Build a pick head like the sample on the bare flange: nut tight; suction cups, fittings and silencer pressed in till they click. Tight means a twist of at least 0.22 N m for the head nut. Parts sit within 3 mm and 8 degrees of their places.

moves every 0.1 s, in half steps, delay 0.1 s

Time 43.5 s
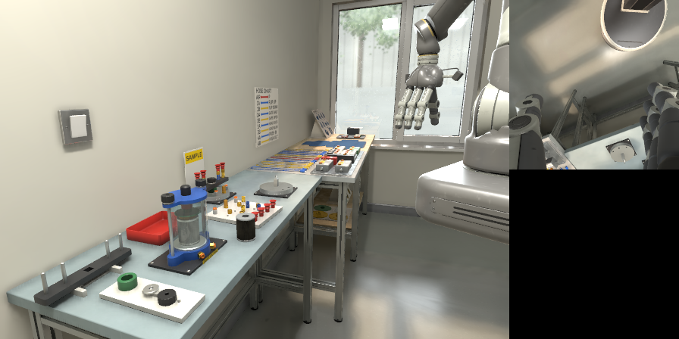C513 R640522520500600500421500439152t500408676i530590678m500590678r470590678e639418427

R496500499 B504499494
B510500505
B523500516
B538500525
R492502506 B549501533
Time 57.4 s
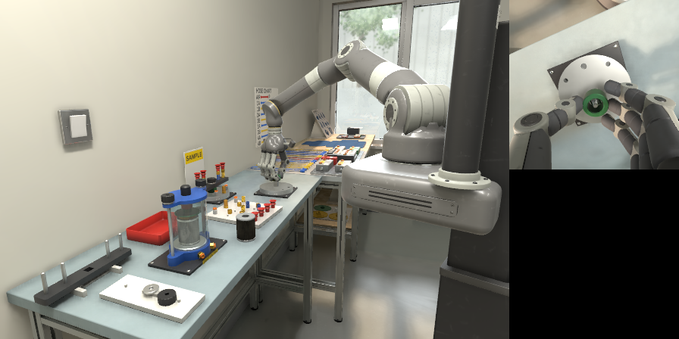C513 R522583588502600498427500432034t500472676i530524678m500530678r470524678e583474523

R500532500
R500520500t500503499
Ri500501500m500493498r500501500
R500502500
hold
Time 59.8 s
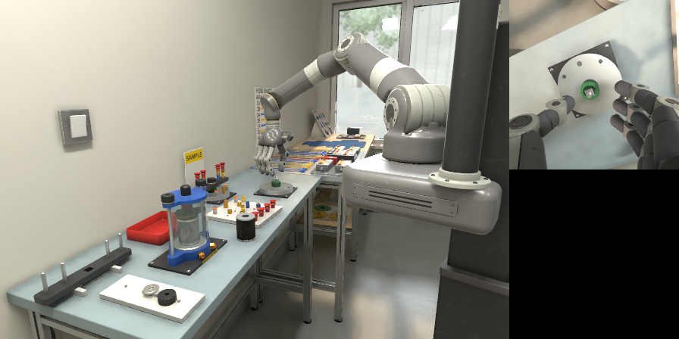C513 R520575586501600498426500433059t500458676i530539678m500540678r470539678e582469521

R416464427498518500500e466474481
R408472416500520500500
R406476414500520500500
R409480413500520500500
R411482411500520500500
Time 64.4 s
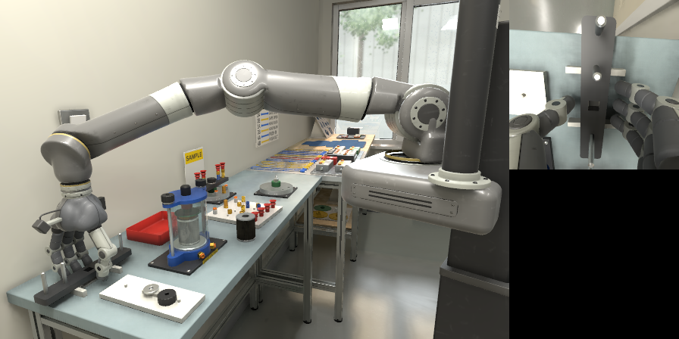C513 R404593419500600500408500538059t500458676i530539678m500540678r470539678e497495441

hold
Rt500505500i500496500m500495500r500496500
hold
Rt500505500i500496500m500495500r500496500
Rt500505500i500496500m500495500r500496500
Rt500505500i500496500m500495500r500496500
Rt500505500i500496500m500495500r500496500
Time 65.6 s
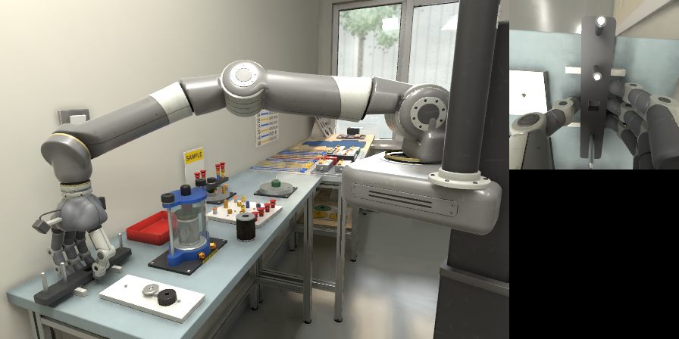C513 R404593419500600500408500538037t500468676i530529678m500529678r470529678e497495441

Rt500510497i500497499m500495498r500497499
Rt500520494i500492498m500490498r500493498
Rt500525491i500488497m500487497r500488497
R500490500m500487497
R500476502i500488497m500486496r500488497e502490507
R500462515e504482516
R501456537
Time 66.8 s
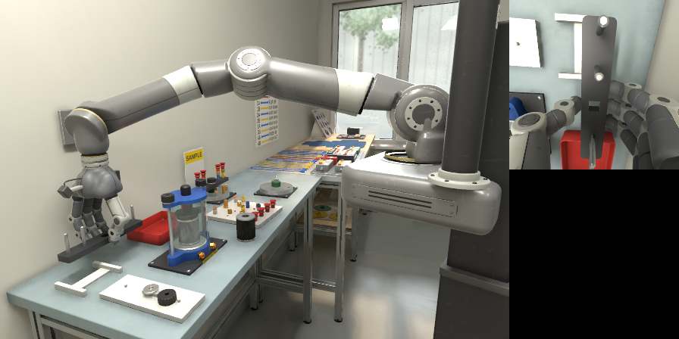C513 R406581443500600500408500538034t500471675i530528678m500528678r470528678e500486454

R536478619e533470572
R544480617e538470576
R551482614
R558484612
R563486607
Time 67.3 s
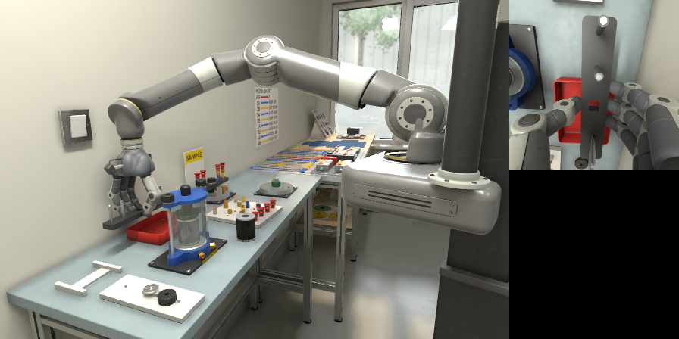C513 R416577473500600500407500538034t500471675i530528678m500528678r470528678e511477474

R570486605500502498500
R575486602
R580488599e564470558
R585490596
R586490592
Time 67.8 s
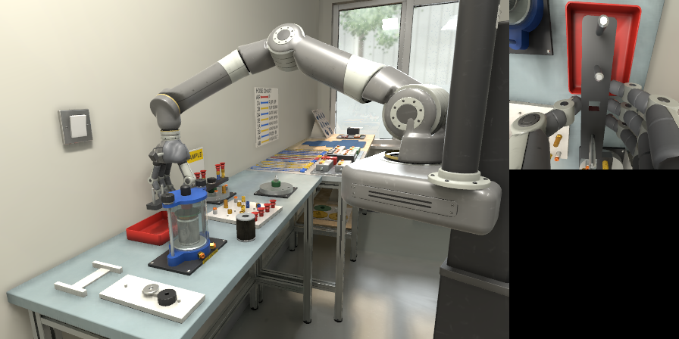C513 R438574504500600500408500539034t500471675i530528678m500528678r470528678e526467490

R589490589
R591492587
R594492586
R594494584e569484536
R592494584
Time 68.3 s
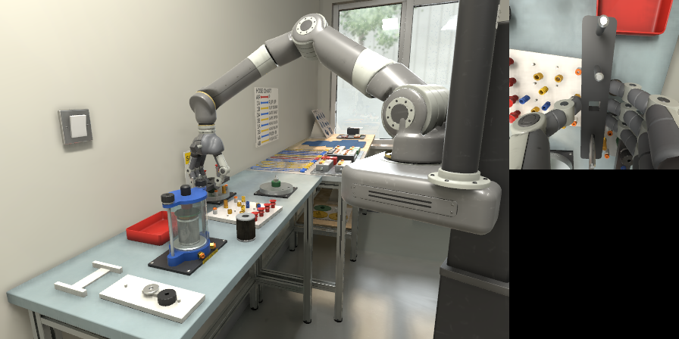C513 R460572526500600500408500539034t500471675i530528678m500528678r470528678e545459501

R594496584498500500500
R595494582
R595494582
R594496586
R591500587e556510525
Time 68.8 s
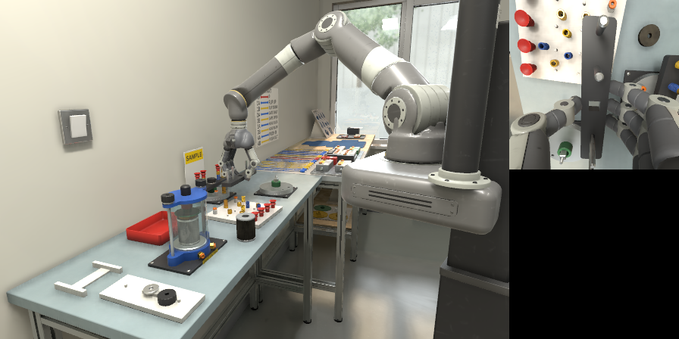C513 R489571551500600499408500538034t500471675i530528678m500528678r470528678e563456508

R591502587
R589502589
R584502590
R575506585
R563508576
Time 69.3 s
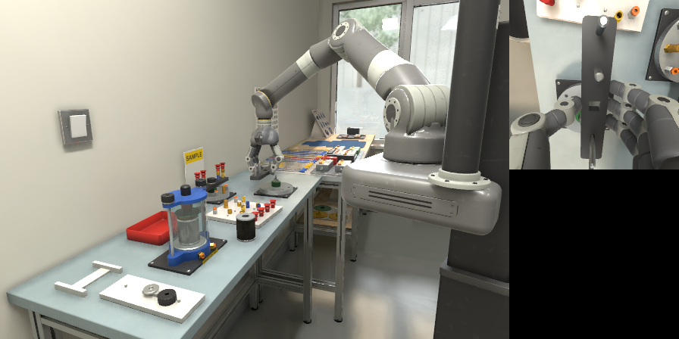C513 R513573576500600499408500538034t500471675i530528678m500528678r470528678e576460515

R545510557e519530521
R528510536
R513508520
R504502507
hold
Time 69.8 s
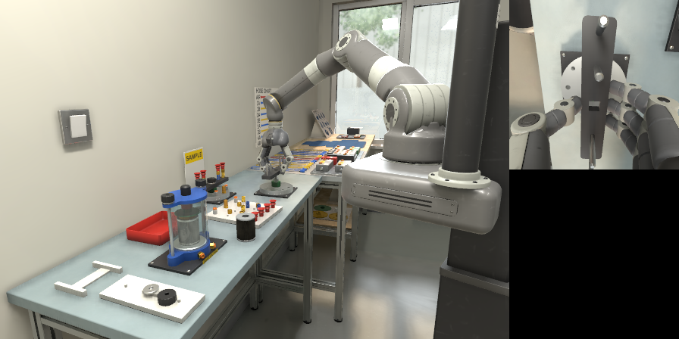C513 R522576588500600499408500539034t500471675i530528678m500528678r470528678e581467520

hold
hold
hold
R500504498501498502500
R503512497501496504500
R505518497t500522493i500487496r500487496
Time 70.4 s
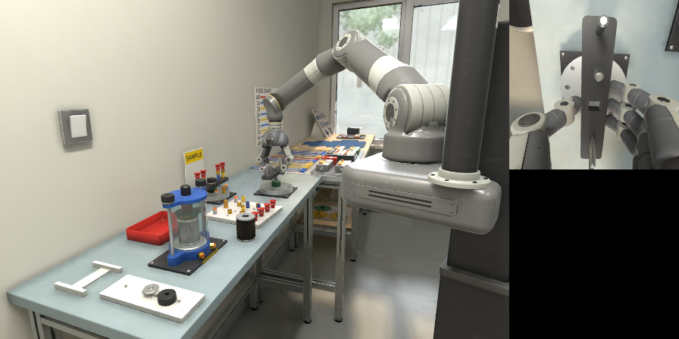C513 R522576588500600499408500538034t500471675i530528678m500528678r470528678e581467520

R502522500
R500520500
R500516500
R500514498
R500514500
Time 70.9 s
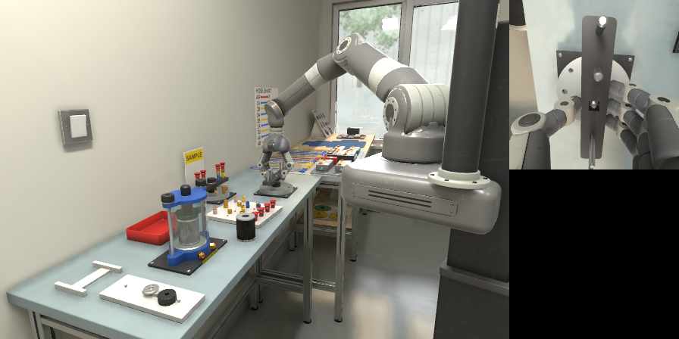C513 R522582587498600499407499537034t500471676i530528678m500528678r470528678e581470521

R500508500
hold
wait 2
R500500500t500515496i500495499m500490498r500495499
Rt500500504i500519505m500507504r500514504
Rt500469508i500558501m500534506r500552503
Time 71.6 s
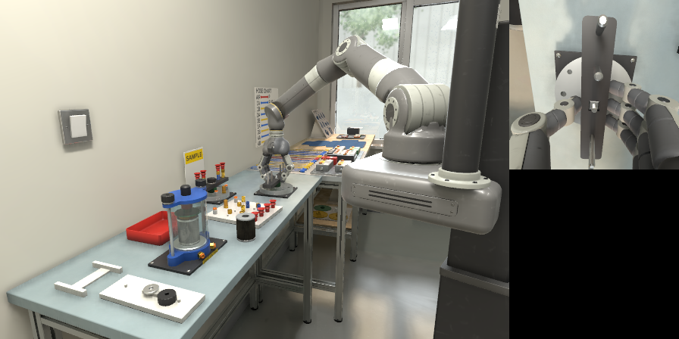C513 R522585587498600500407499537034t500471676i530528678m500528678r470528678e581471521

Rt500449504i500586483m500547504r500583487
Rt500445497i500568480m500551496r500571481
Ri500541479m500533493r500540482
Rt500478494i500517488r500516489
Rt500489496i500509493r500511491
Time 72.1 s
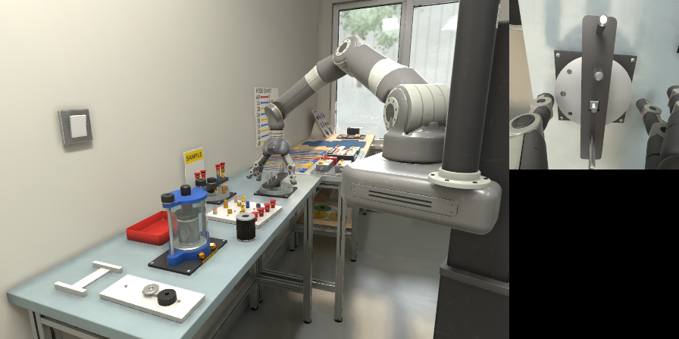C513 R522585588498600500407499537134t500423681i530612667m500580682r470609669e581471521

Rr500509493
R500488498t500506499m500492500r500507495
R500468500t500510499m500488500
R500450494500498500500t500510499m500488500
R498440483500496500500t500509499m500489500
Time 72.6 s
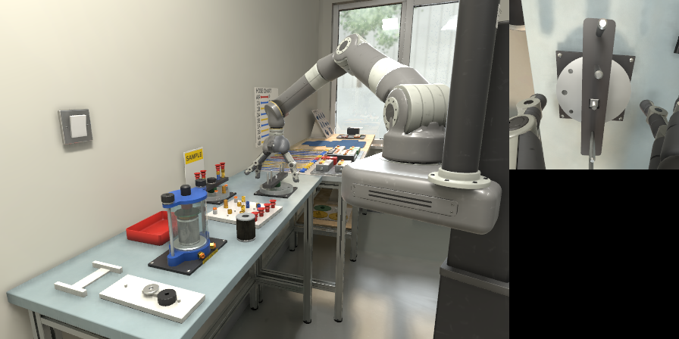C513 R522581587498600500407498537144t500415677i530623658m500582679r470625656e581469521

R496436458500492500500t500508500m500489500
R493436424500486500500t500507500m500489500
R487442398500480500500t500507500m500489500e525426453
R482448386498476500500t500507500m500489500
R481456382498476500500t500507500m500489500
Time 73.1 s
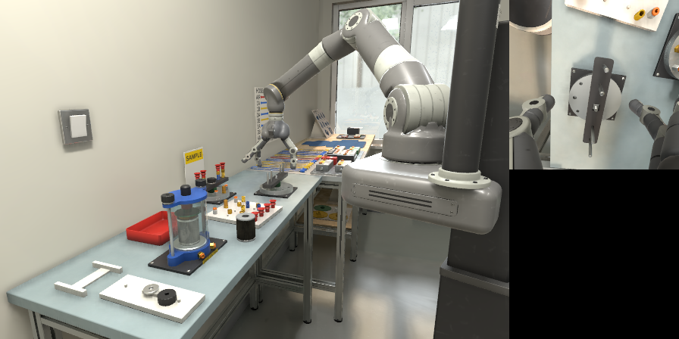C513 R520565572498600501404498526115t500427676i530623658m500565678r470625657e586452511

R477460381499476498500t500508500m500489500
R474464378499474498500t500509499m500488499
R472468377498474500500t500509499m500488494e503454449
R470472377496476499500t500509500m500488489e500462451
R467474378496474499500t500510500m500487484e494466451
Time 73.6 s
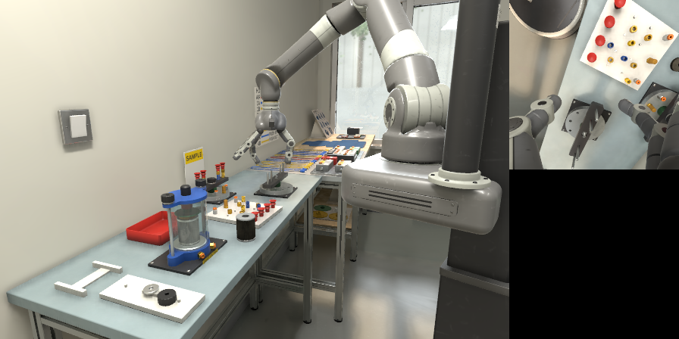C513 R515555542499600501400498505089t500436676i530623658m500549678r470625657e588435495

R463478377498474500500t500510500m500491488e489468454
R462480377498474500500t500510499m500497493e486472457
R459482378498474500500t500511491m500499498e481478460
R457484379498474500500t500512487m500499499e478484465
R453486378498474500500t500512484e474488473
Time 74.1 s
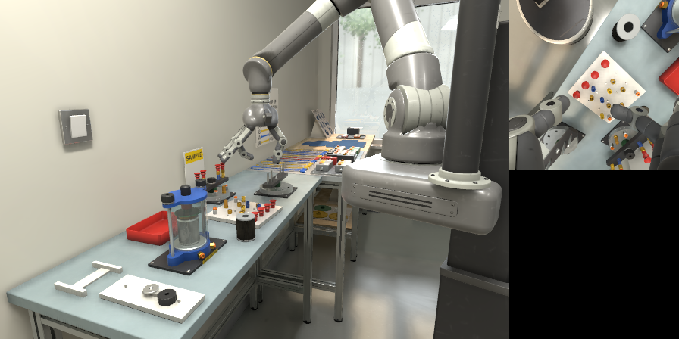C513 R504548505499600500402499479058t500452674i530623658m500534660r470625657e585426481

R450490380498474500500t500509493i500501499m500496499r500499500e468492479
R449492384498474500500t500506502i500499501m500489496r500497503e462498486
R447494383498474500500t500497503i500502498m500501500r500500499e456504493
R445498383498474500500t500499496i500502498r500501499e449510497
R443502386500474502500t500500496m500503501e440514499
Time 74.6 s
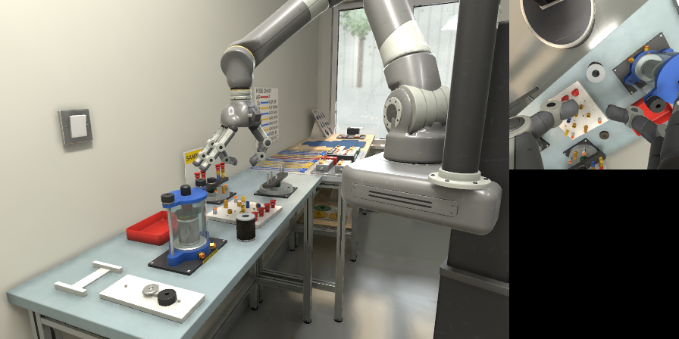C513 R492546476500600500410500457038t500465663i530622659m500527658r470624658e575424475

R440506388500474502500t500501497i500503497m500502501
R438508387498474501500t500501499
R435514390498474501500
R435520392500474502500t500500499
R432526394500474502500e405546484
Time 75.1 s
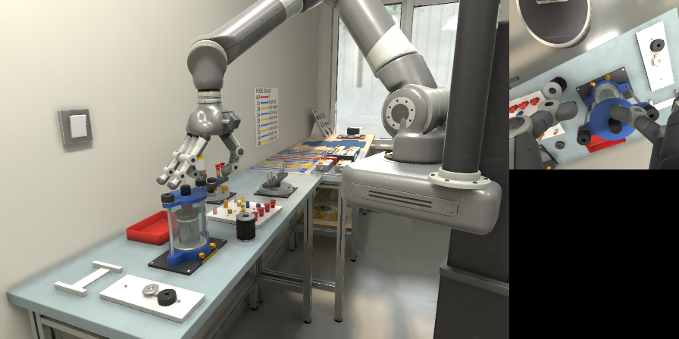C513 R474548441500600500425500434044t500465659i530622659m500532660r470621660e554430474

R432532396500476502500e403554477
R432544402500476502500e403558467
R433554408500476502500e407562460
R439568416500478502500e412568459
R444584428499482504500e420574459
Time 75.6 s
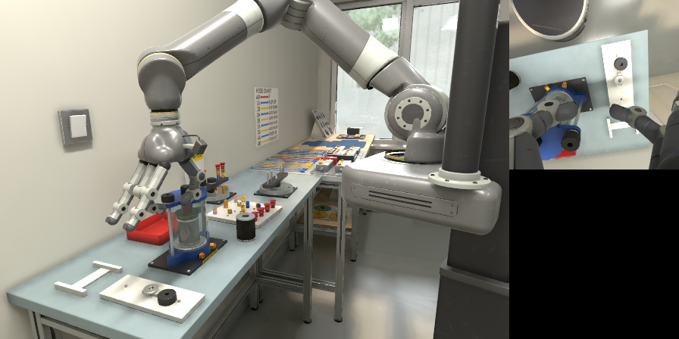C513 R456558413501600500442501419044t500465658i530622659m500532660r470621660e527446465

R456592447499486504500e435570465
R471588468499492504500e452560477
R486572484499496504500e470544490
R495550497
R497528503
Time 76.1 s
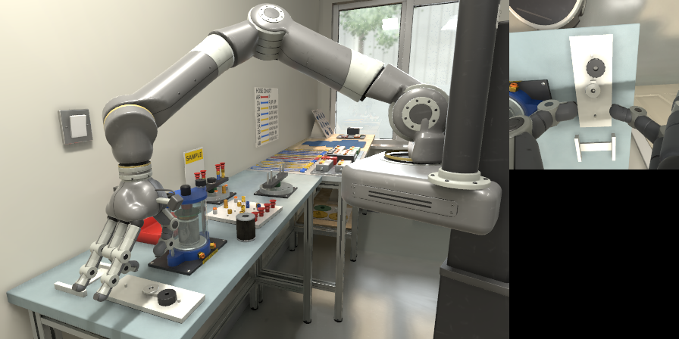C513 R446581400501600500452501412044t500465658i530622659m500532660r470621660e510464456

R499510504
hold
hold
hold
R505510503
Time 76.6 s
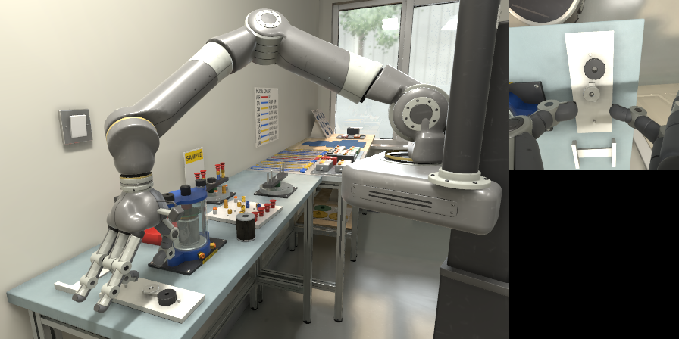C513 R446585400500600500452500412044t500465658i530622659m500532660r470621660e509465456

R507520506
R505534505
R501542502
R502538500
R502526500
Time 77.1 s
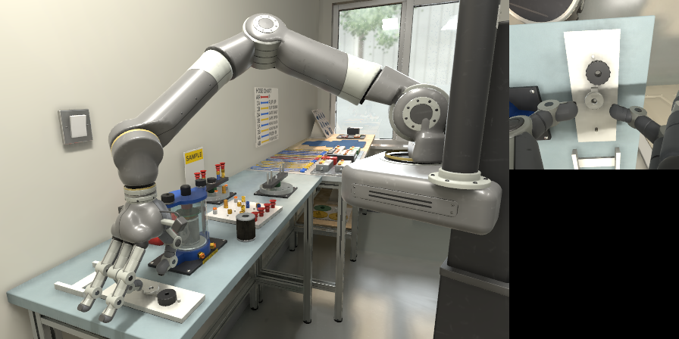C513 R446592401500600500452500412044t500465658i530622659m500532660r470621660e508469456

R500512498
hold
hold
hold
Rt500507500i500502498m500495500
hold
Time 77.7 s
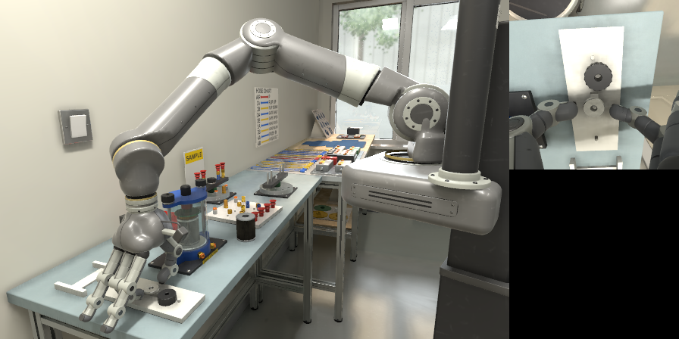C513 R446595400500600500452500412044t500465658i530622659m500532660r470621660e507470456

Rm500495500
Rt500504500i500503497m500495500
Rt500503500m500495500
Rm500495500
Rt500503500m500495500
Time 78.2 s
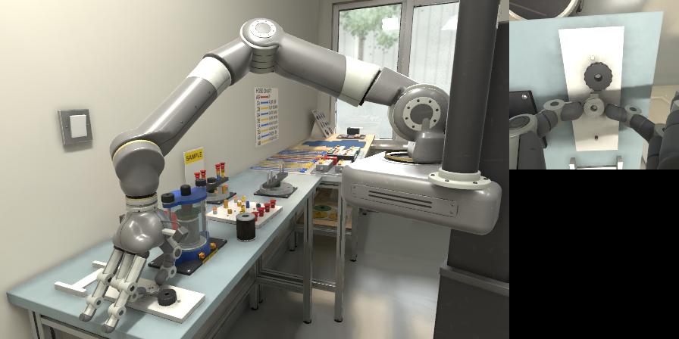C513 R446595400500600500452500412029t500472658i530621660m500525660r470621660e507470456

Rt500503500m500495500
Rt500504500m500501500
Rt500500499m500497499r500503497
Rt500502498i500501499m500494497r500500499
Rt500501498i500497502r500497503
R501496502t500502499i500496504m500494498r500496503
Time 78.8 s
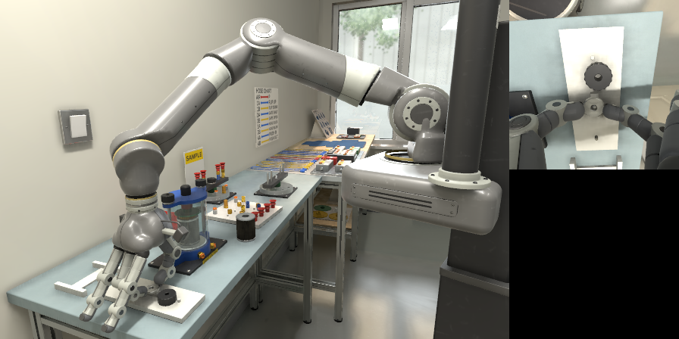C513 R446595400500600500452500412024t500474658i530620661m500522660r470620661e507470456

R501486502i500496503r500497502
R500470502t500503499i500498501m500494498r500496503
R500454500t500504498i500495503m500493497r500492505
R505432505i500492505r500492505e522464512
R511408513500504498500i500492505r500492505e536448520
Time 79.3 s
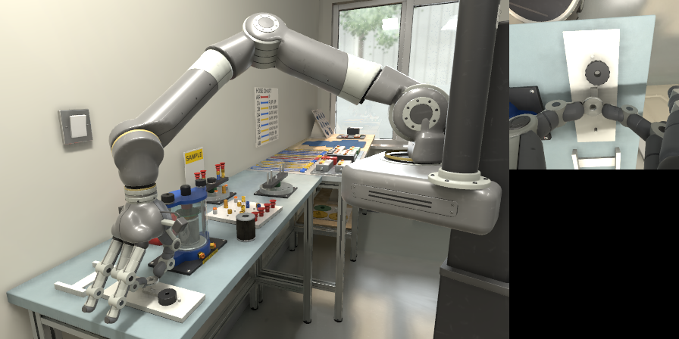C513 R446591401500600500452500412024t500474658i530613666m500521660r470614666e509467456

R520392528500508500500i500492505r500492505e550434523
R531388541500510500500i500492504r500492505
R542394554500514498500
R550408569500518498500i500495503
R558422581500520498500i500495502
